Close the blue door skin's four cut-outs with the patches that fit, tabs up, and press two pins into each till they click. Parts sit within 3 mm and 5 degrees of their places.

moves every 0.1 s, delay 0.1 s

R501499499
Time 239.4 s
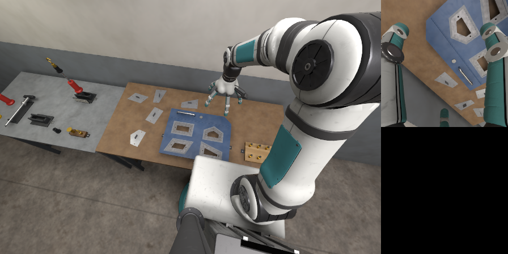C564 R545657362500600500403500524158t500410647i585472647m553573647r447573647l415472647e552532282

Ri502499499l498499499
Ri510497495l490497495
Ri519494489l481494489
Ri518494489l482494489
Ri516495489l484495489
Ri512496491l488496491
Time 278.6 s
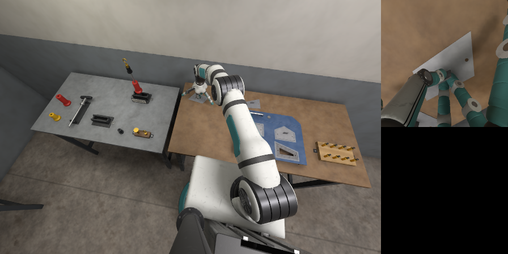C564 R520725418500600500536500593001t500492647i612464630m506506650r494506650l388464630e537607333

R501497499i494502505r510488490l506502505
R501489499i494502505r511487493l506502505
R502479498i494502505l506502505
R505467494i494502504r511487491l506502505
R510460487500499500500i494502504l506502504
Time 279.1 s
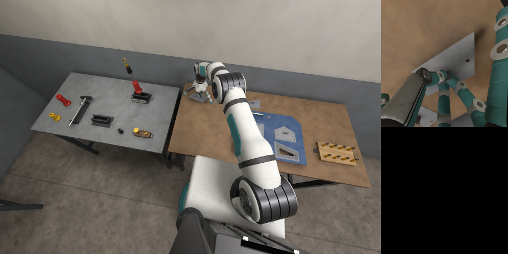C564 R521719417500600500536500593000t500493646i603466638m506506647r495505650l397467637e538603333

R519463477i494502504l503501502
R527472467500499500500i494502504
R532483461499498500500r511487491l503501502
R534490459499497500500
R535496458
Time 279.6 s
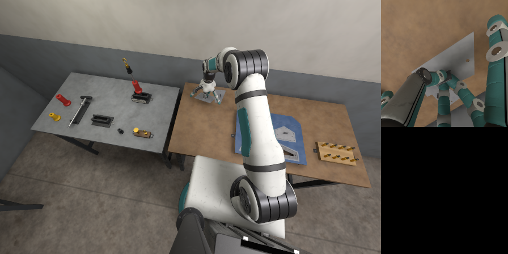C564 R533705403500600500533500594000t500493646i594469643m506506647r495505650l402468641e543577327

R535498458500498500500
R535499458500498500500
R535499457499497500500
R535499457t500511493r511486490
R535498458500498500500
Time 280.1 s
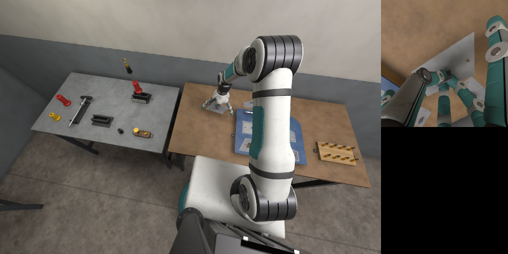C564 R551705380500600500529500596000t500493646i594469643m506506647r495505650l404469642e552562319

R535498458500498499500
R535499458499497499500
R535499458499497500500
R535499458500498500500
R535499458500498500500
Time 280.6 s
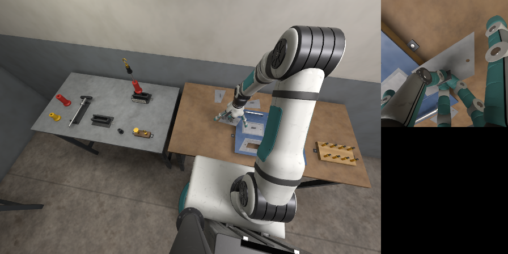C564 R569705358500600500524500597000t500493646i594469643m506506647r495505650l404469642e562553311

R535499458500498500500
R535499458500498500500
R535499458499498499500
R535499458499498499500
R534500458
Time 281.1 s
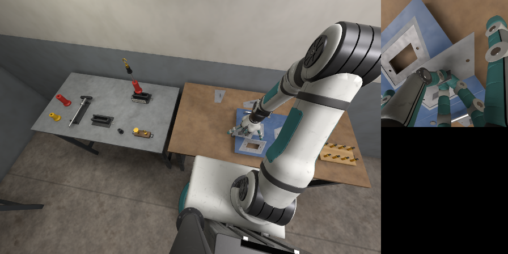C564 R587705336500600500521500598000t500493646i594469643m506506647r495505650l404469642e573547303

R532502461500499500500t500511494r511485489
R527505467
R517510480
R507513492
R501510498
